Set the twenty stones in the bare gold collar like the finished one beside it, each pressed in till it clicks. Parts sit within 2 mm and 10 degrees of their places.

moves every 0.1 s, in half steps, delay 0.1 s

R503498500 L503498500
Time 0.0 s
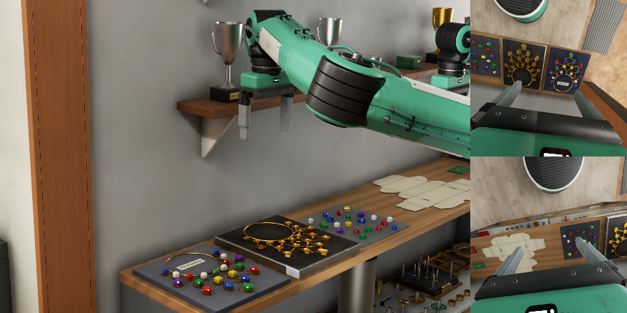C515 R628598685499600500428499431110e709555728 L511589613500600500428500430110e537547523

L506500501
L516506511498500501500
L531516529497500502500e491508532
L553530548494500505500e486518548
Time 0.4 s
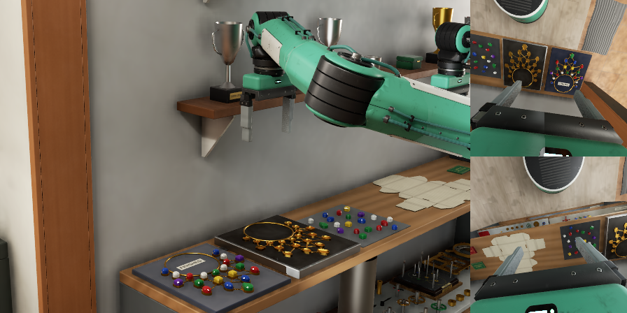C515 R628598685500600500428500431110e709555728 L513590615499600499428499430110e537547524

L574544562494500505500e484524562
L593554571494502505500e484534572
L608562572495502504500e484546582
L621564569e486554582
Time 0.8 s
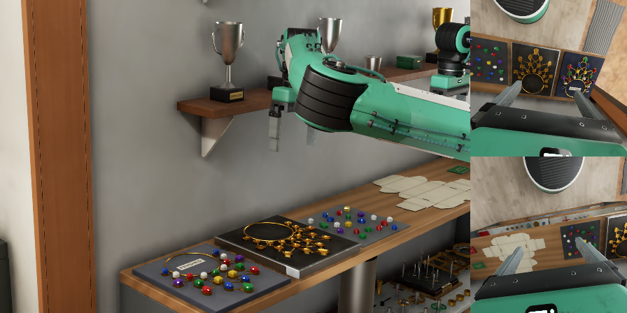C515 R628598685500600500428500431110e709555728 L531601629496600494428493431110e534552536

L628562562e490562580
L627556550504500499500e496564578
L620548540508500497500e499566566
L606538528508500494500e502564553
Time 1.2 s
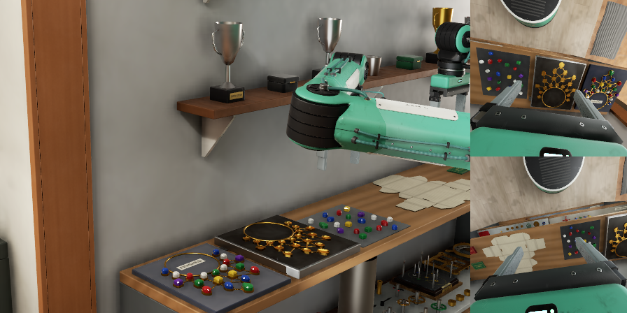C515 R628598685499600500428500431110e709555728 L559615642496600495428494431110e532565554

Re497502500 L584528520506500495500e505552544
R500498497 L560516513505498496500e504538532
L534508505e505522516
L513502500500500497500
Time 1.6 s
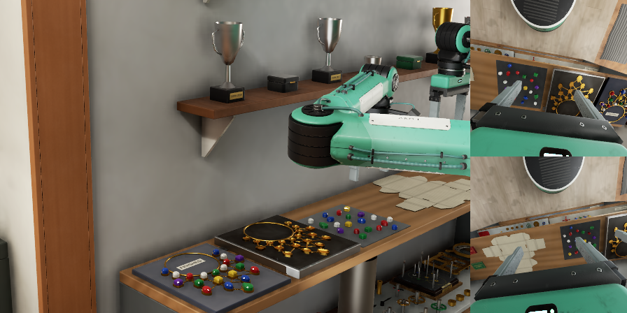C515 R628598685499600500428499431110e709555728 L575620646499600500428499430110e533576564

L503498498
hold
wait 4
L503496498
hold
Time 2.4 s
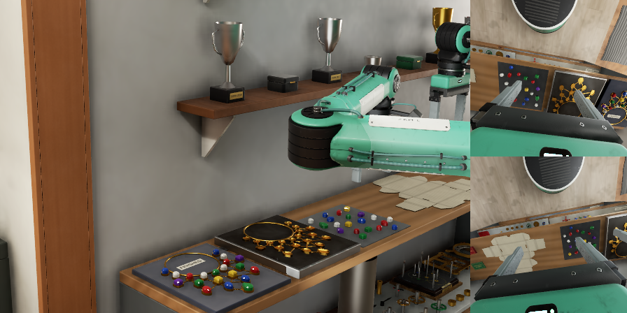C515 R628598685499600500428499431110e709555728 L576620646500600500428500431110e533577564

hold
R503498498 L500500500501500502460
R510492490 L500508507501500502460
R520486480 L499518516502500499460
